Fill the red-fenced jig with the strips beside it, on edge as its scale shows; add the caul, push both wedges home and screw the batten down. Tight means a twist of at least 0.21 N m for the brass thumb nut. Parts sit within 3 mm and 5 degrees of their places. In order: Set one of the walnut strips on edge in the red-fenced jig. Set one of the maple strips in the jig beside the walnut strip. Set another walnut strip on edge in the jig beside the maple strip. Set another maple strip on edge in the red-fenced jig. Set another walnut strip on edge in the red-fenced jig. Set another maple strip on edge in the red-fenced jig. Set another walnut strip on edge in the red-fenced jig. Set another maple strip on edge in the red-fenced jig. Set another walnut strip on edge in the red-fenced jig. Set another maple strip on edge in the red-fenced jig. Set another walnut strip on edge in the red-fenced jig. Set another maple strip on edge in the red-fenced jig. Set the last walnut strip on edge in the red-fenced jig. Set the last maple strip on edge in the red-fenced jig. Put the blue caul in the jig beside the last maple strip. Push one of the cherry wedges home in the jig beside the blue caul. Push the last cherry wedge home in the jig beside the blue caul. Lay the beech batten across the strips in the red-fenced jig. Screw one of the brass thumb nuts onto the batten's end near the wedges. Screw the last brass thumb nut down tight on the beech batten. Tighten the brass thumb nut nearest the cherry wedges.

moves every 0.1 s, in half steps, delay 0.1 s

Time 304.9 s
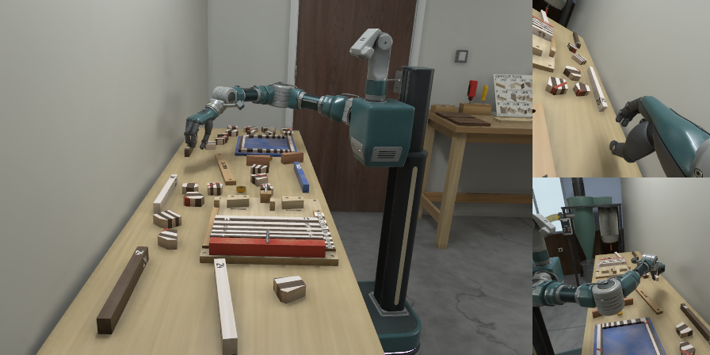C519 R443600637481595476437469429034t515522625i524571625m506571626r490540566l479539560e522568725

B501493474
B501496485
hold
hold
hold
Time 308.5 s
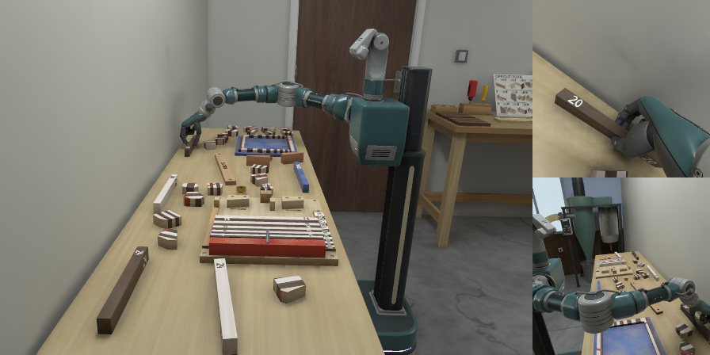C519 R426619717499600500400499501016t515531625i523562625m507562626r490540565l479539559e530568738

R501462498t501516495i499493498r500500497l501501497
R503440497m500491496
R510418497502496501500r500500497l500500498e505468497
R521408494501490503500r500500497l500500498e513460506
R548422489500474506500
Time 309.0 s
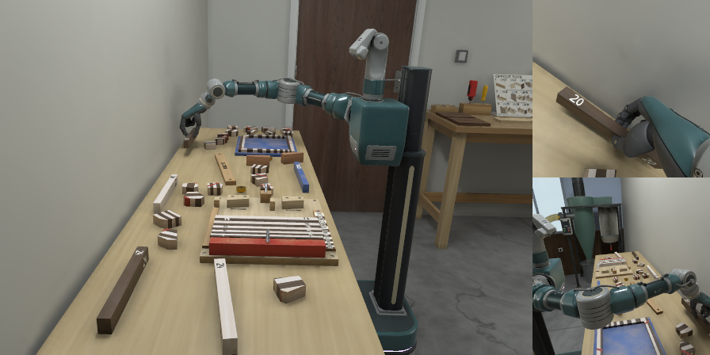C519 R426608716499600500400499500015t515532625i523562626m507562626r491540561l479540555e531563738

R575446483499458510500r499501497l500501498
R591470482496450511500
R596488480494448511500
R594500477494448511500r500501499l500501499e571530560
R590500478494450511500e564524547
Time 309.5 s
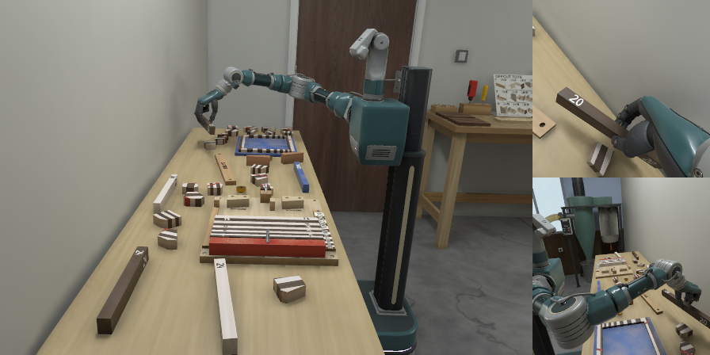C519 R445595713490599496407490464015t515532625i523562626m507562626r490541557l479541552e547563754

R573500483493460508500
R550500490494472504500r500501499
R524498491497484501500
R508500494
hold
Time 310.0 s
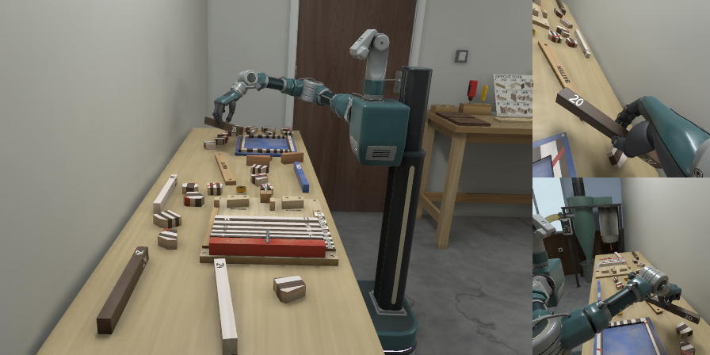C519 R461595709486598489425482437015t515532625i523562626m507562626r490542556l478541551e558567762

hold
hold
B500503500
B500509500
B500516500
